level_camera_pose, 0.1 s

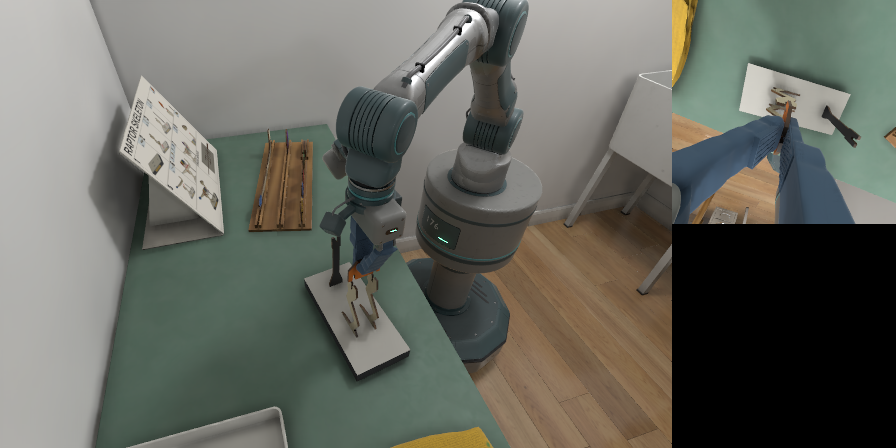R 47 456 417, -1 100 2, -43 -2 90, 3. Camera 649, 0 66 75, 100 0 0
R512614354499600502457498590003

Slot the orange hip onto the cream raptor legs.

R511615355499600502457498590000
